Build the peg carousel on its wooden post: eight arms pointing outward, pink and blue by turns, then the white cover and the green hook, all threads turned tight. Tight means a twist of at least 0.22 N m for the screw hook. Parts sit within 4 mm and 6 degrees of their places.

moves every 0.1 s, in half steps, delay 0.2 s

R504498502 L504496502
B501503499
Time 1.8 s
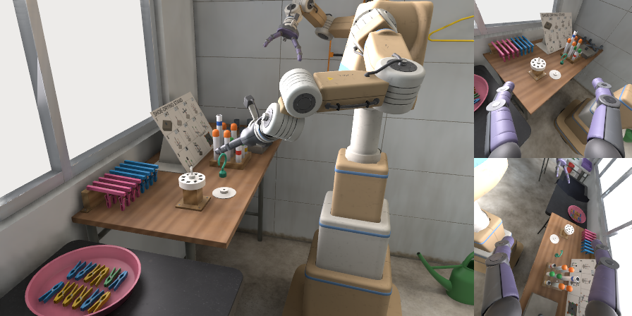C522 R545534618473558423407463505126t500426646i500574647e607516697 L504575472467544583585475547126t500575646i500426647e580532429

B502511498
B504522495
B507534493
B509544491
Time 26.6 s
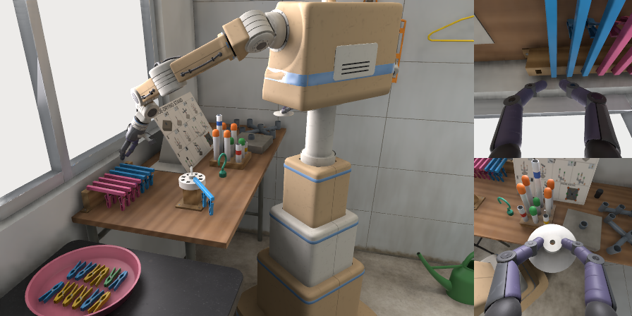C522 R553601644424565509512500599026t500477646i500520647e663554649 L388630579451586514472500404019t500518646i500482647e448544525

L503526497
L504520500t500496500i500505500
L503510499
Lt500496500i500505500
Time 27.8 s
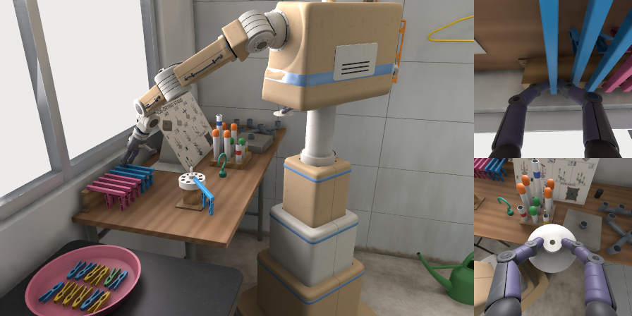C522 R553601644424565509512500599026t500477646i500520647e663554649 L388639579451586514472500404005t500512645i500490646e451549529

L505424498t500469480
L503400499500502500500
L506380496500508500500
L514374488498516499500
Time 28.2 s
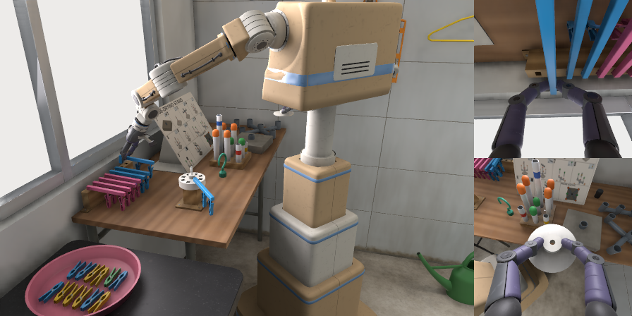C522 R553601644424565509512500599026t500477646i500520647e663554649 L389627579450586515472500404004t500511644i500490646e448544524

L530394471499536497500
L546426454497556497500
L564460438497576497500
L575484432497588497500
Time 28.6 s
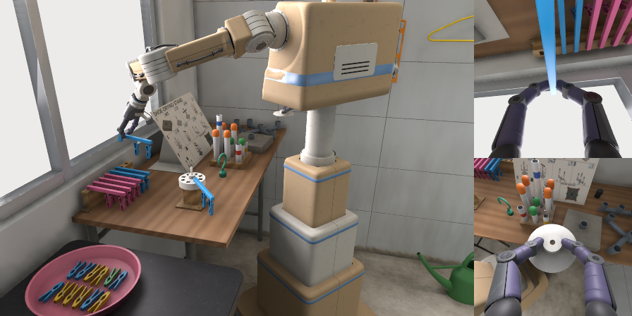C522 R553601644424565509512500599026t500477646i500520647e663554649 L393605575454586523454500411004t500511644i500490646e444533511

L580494430497596497500
L580496430497598497500
L580496430497598497500
L579496432499596497500
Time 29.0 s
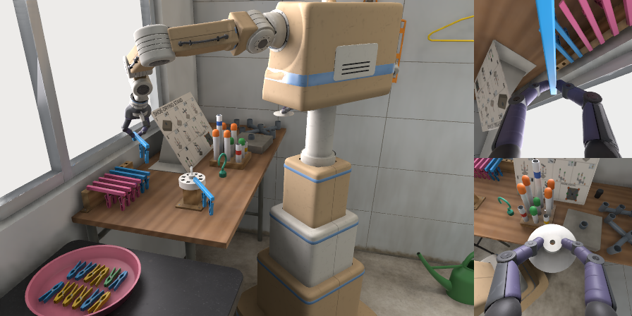C522 R553601643424565509512500599026t500477646i500520647e663554649 L408602562477587543411499455004t500511644i500490646e448517490

L577496433499596497500
L577498433496596498500
L579498434496598500500e499502497
L580500436498596499500
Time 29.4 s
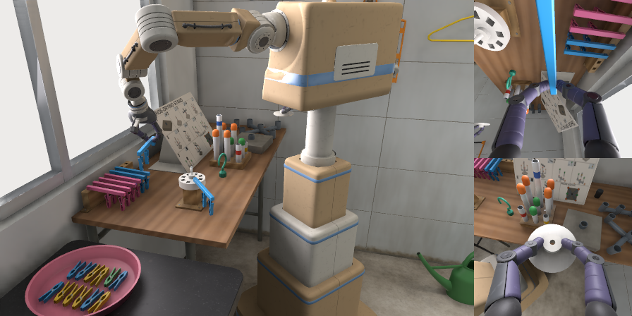C522 R553601644424565509512500599026t500477646i500520647e663554649 L425602548510588546402499522004t500511644i500490646e452507483

L573510442498586499500
L569530447496576498500
L551562461496554498500
L533584475496532498500
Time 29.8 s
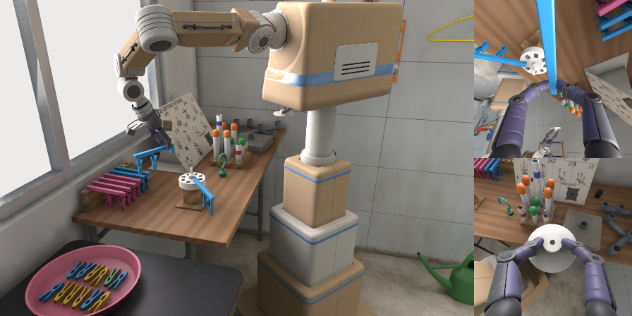C522 R553601643424565509512500599026t500477646i500520647e663554649 L441604534534589529435500576004t500511644i500490646e452507483

L517576486496512498500
L509552495
L505526498
L503508499
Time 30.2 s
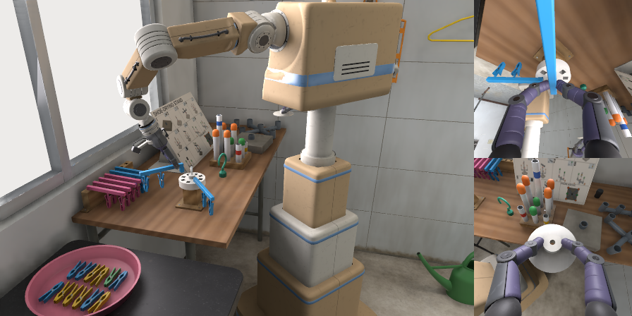C522 R553601644424565509512500599026t500477646i500520647e663554649 L447619529541589520452502588004t500511644i500490646e449518488

L501498498499498502500
L502496501
hold
hold
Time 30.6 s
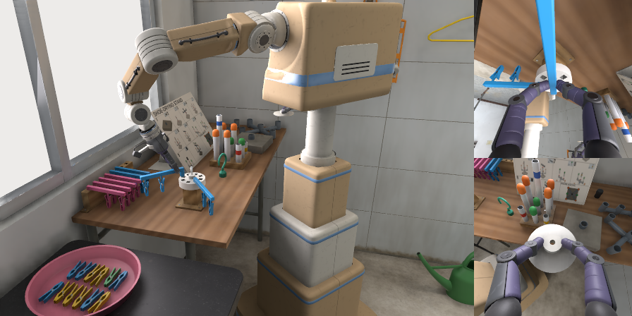C522 R553601643424565509512500599026t500477646i500520647e663554649 L447622529540590520451502587004t500511644i500490646e449521489

L503498499
L503502499499504502500t500470481i500545465
L504506500499506502500
L504506500
L503508499500502500500
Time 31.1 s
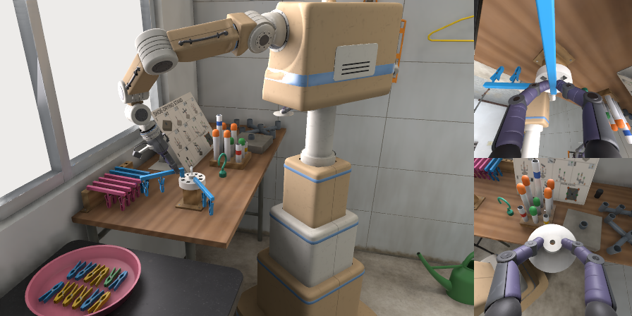C522 R553601643424565509512500599026t500477646i500520647e663554649 L447623529540590519453502588004t500511644i500490646e449521489

L503508499
L503506499
L503506499
L503506499
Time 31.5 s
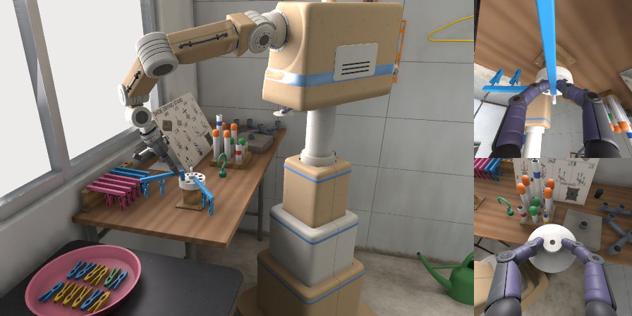C522 R553601644424565509512500599026t500477646i500520647e663554649 L447625529540590518454502589004t500511645i500490646e449523490

L503506499
L503506499
L503504499
hold
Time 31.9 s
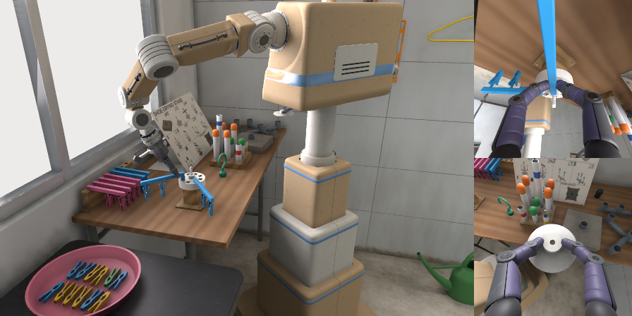C522 R553601643424565509512500599026t500477646i500520647e663554649 L447627529540590518454502589004t500511645i500490646e449525490

hold
hold
L503502499
L503508499t500476487i500537476
L502510501t500492497i500514494
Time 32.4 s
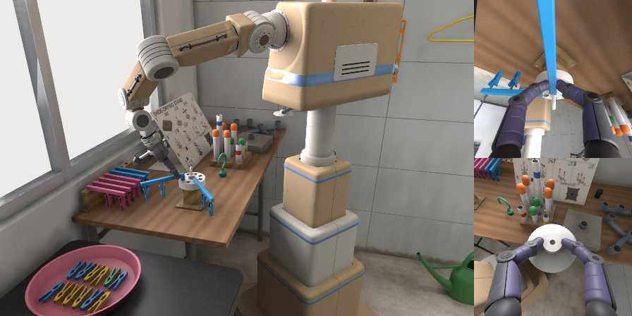C522 R553601644424565509512500599026t500477646i500520647e663554649 L447628529540590518454502589004t500511645i500490646e449525491

L502508501t500501500i500499500
L503504499t500503500i500497500
Lt500504500i500496500
hold
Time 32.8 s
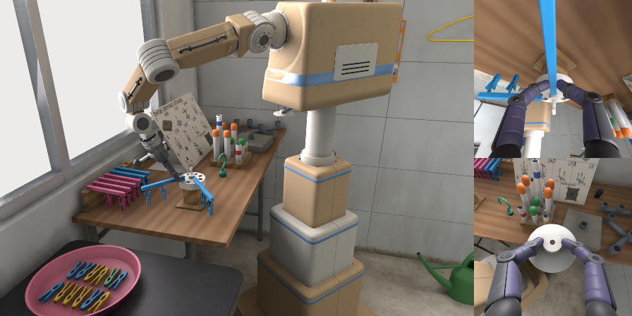C522 R553601643424565509512500599026t500477646i500520647e663554649 L446630529540590518454502589009t500513645i500488646e449527492

L504494500t500501500
L502472501i500498500
L499446502502500501500
L491416507504490500500
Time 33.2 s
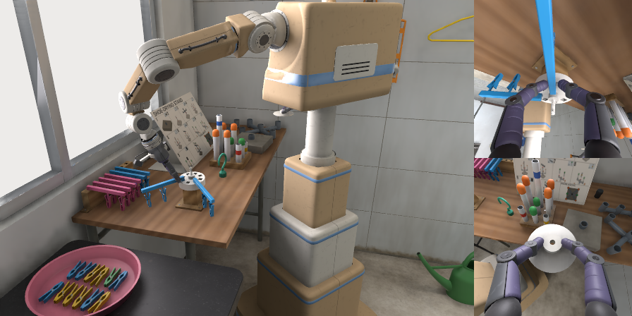C522 R553601643424565509512500599026t500477646i500520647e663554649 L447630529540590518454502589015t500516645i500485646e449527492

L478406517507476499500t500501500i500499500
L458424528508452497500t500502501i500499500
L439454541509428495500i500499500
L427480549509410493500
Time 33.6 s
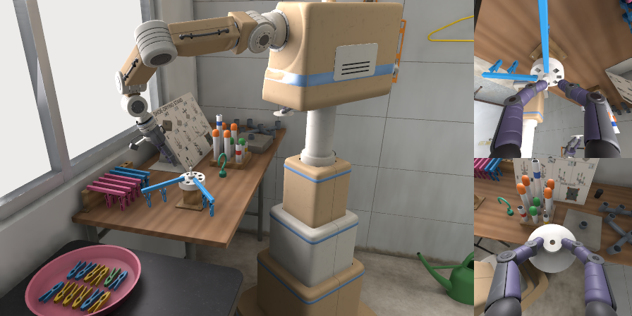C522 R553601643424565509512500599026t500477646i500520647e663554649 L443613532537589526444499583016t500516645i500483646e449516487

L418492554511400496500t500501500
L419498557512398498500
L418498560513394499500
L419496561514396502500
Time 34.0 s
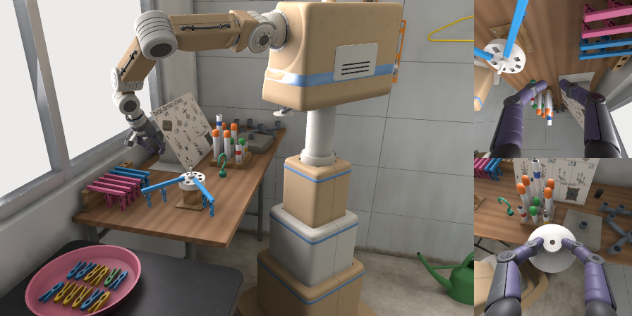C522 R553601643424565509512500599026t500477646i500520647e663554649 L426610543515586549405499531019t500518646i500482646e451511484

L419496561513396506500
L419498561512394507500
L416500564511394509500
L421508562509400510500
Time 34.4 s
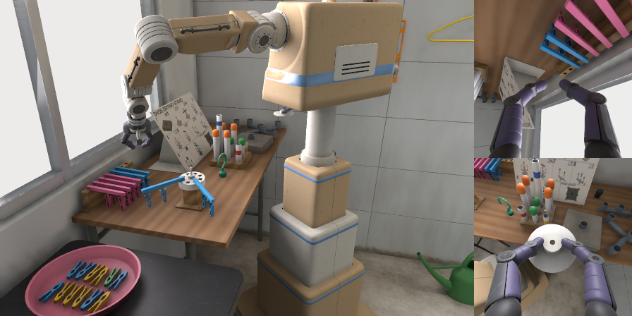C522 R553601643424565509512500599026t500477646i500520647e663554649 L407610556475581553409499458019t500518646i500482646e450513485

L430520557507410509500e482592592
L449550543505430509500
L467574532501452507500
L486574513500474504500
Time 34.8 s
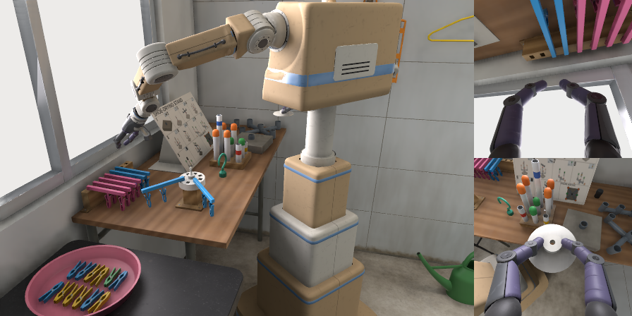C522 R553601644424565509512500599026t500477646i500520647e663554649 L390613568442576529456501410019t500519646i500482646e447530498

L498552504498490504500
L503528497
L504512500
L503502499500498500500
